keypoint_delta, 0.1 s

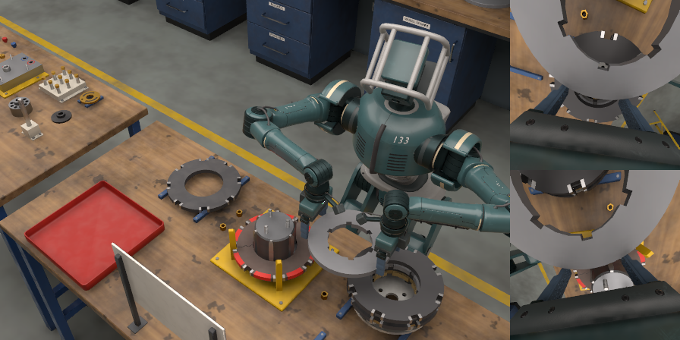R 133 1275 1149, -2 100 3, -57 2 -82, 92. L 328 1276 1013, 3 100 -2, 57 0 82, 91. Base. Camera 1490, -2 68 74, 100 3 0

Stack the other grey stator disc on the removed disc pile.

R550496472503502488511498493 L543497483489500502498500507 B500500500
